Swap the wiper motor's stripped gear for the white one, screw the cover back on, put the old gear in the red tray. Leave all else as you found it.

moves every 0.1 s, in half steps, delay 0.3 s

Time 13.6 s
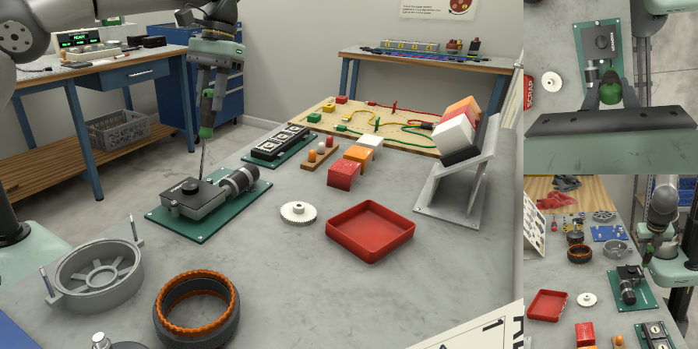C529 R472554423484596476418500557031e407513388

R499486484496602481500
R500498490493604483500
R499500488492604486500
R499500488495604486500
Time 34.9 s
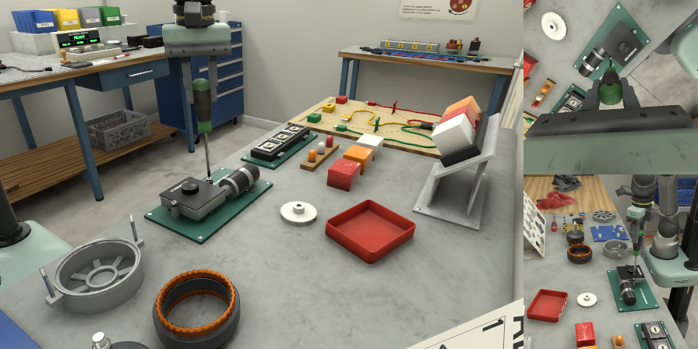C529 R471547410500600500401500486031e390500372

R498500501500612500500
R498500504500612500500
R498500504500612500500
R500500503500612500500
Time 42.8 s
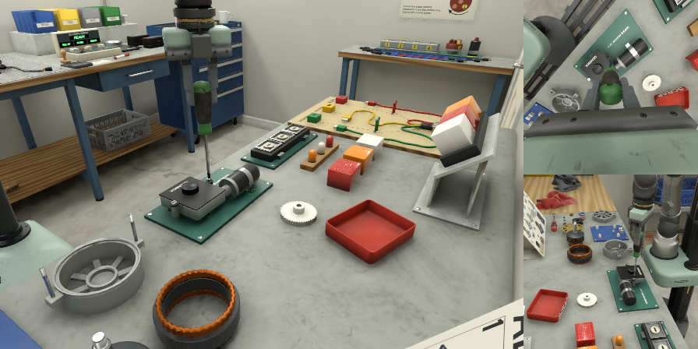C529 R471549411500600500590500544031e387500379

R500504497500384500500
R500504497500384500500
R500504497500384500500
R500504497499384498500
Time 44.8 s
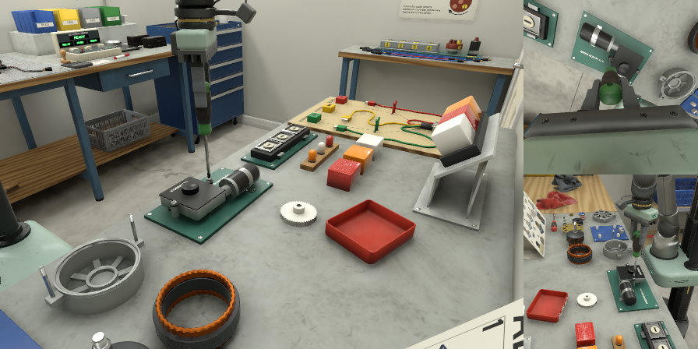C529 R472549410500600500505500400031e392501369

hold
R500490500
R500478500500504500500
R499478498500526500500
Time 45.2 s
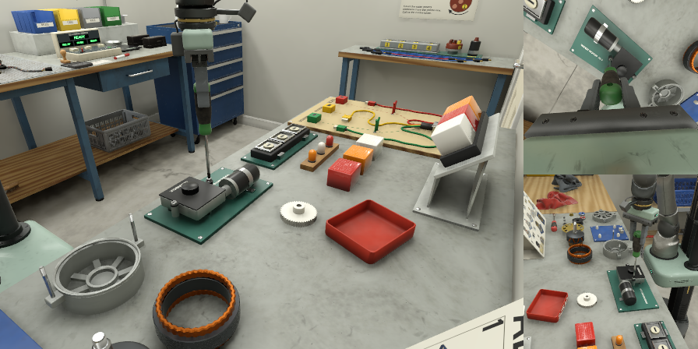C529 R472549410500600500516500401031e392501369

R498486497500554500500
R494488492500582500500
R492490489500600500500
R492496486500606500500
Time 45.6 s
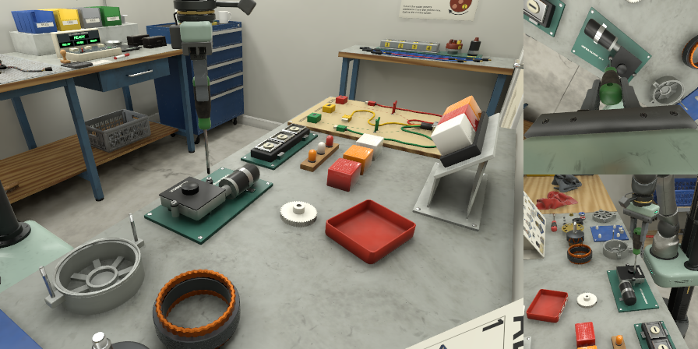C529 R472545410500600500507500400031e392501369

R490500485500608500500
R489500484500610500500
R489500484500610500500
R490500485500608500500
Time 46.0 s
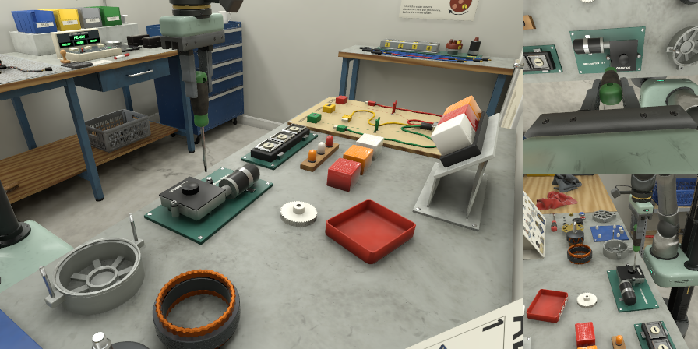C529 R471544408500600500441500419031e390500370

R490500485500608500500
R491500484500610500500
R489500484501610502500
R489500484501608502500
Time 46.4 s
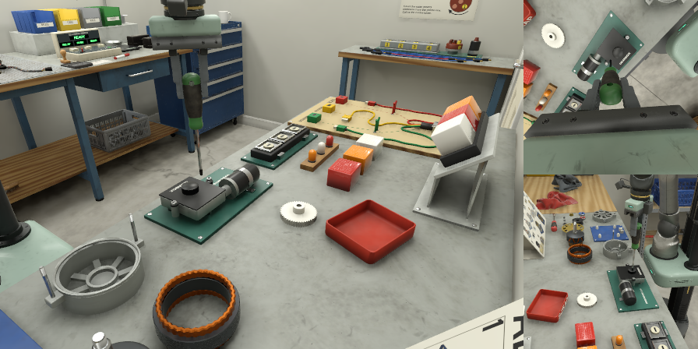C529 R468544404500600500400500490031e385498370

R490500485500608500500
R490500485500610500500
R489500484500610500500
R489500484500610500500
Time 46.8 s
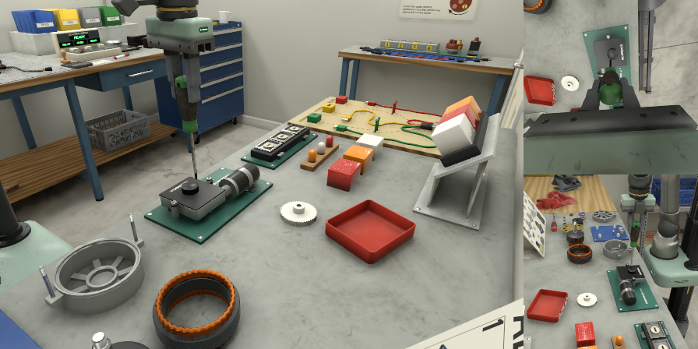C529 R466544401500600500426500567031e381497370

R490498485500608500500
R491500484500610500500
R490502485500610500500
R487500485500608500500
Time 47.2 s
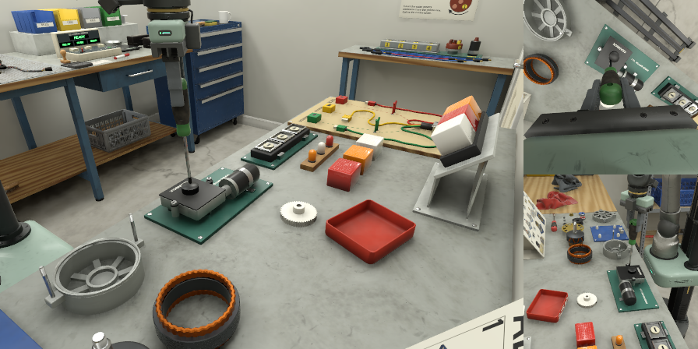C529 R463544397500600500500500600031e377496370

R489500484500610500500
R490500482500610500500
R490500485500608500500
R492504489500608500500
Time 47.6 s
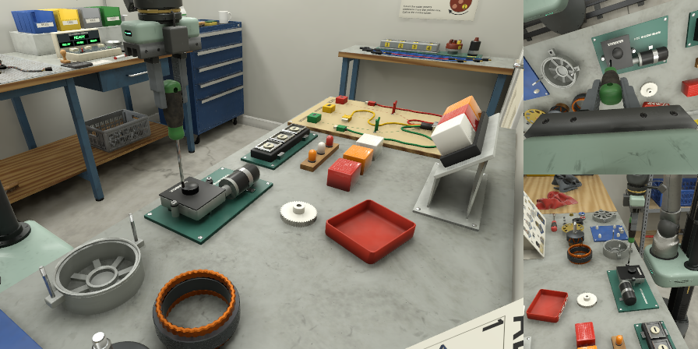C529 R461544394500600500574500567031e374495369

R496508491500610500500
R497512492500610500500
R498512494500602500500
R499508496500580500500
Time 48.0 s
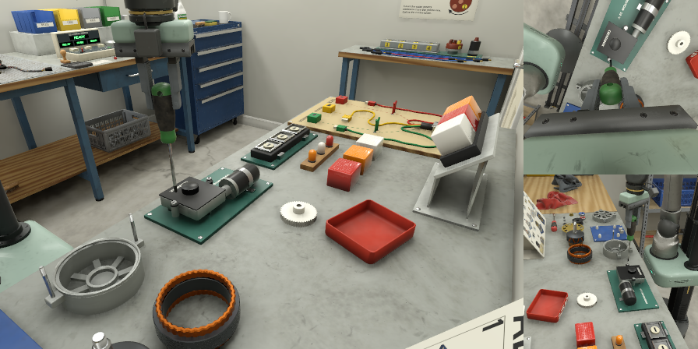C529 R459545391500600500600500490031e371494369

R499506496500552500500
R499502498500526500500
hold
hold
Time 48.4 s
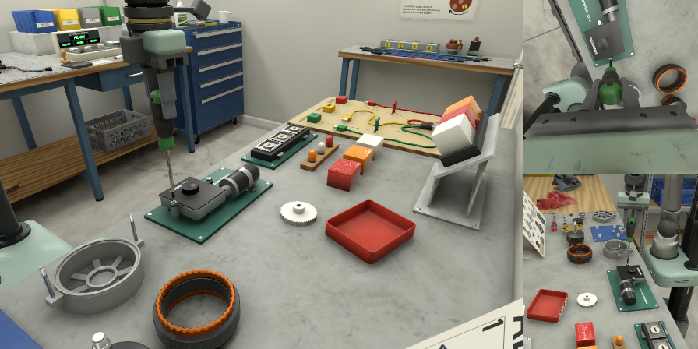C529 R458547389500600500567500426031e371494369

R500500500500500500500
hold
R500504500
R500508500
R500512500
